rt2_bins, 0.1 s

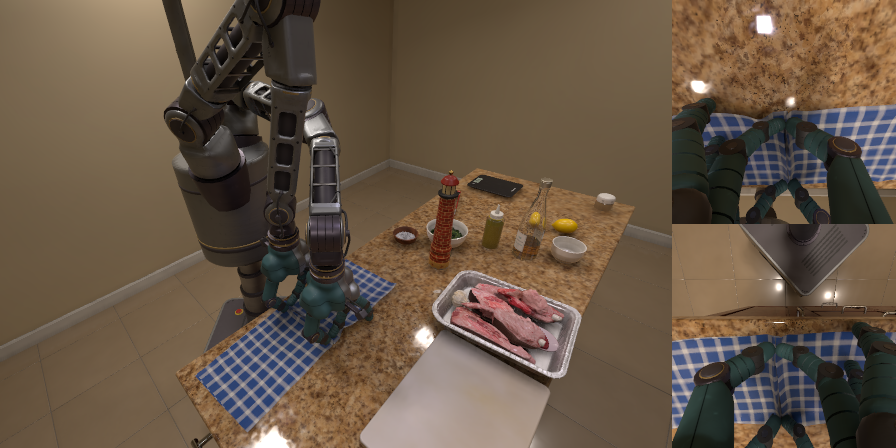R 270 -424 938, -7 5 -100, 70 71 -1, 0, tips 0 -30 230, 37 125 232, 0 -3 230, -37 126 231. L 397 -556 940, -5 5 -100, -71 -71 0, 0, tips 0 17 232, 37 -125 232, 0 -10 235, -37 -124 232. Camera 466 -1155 1679, -4 84 -53, 100 1 -6

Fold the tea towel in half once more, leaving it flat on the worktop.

0 128 128 128 128 128 128 255 128 128 128 128 128 128 128 128 128 128 128 128 128 128 128 128 128 128 255 128 128 128 128 128 128 128 128 128 128 128 128
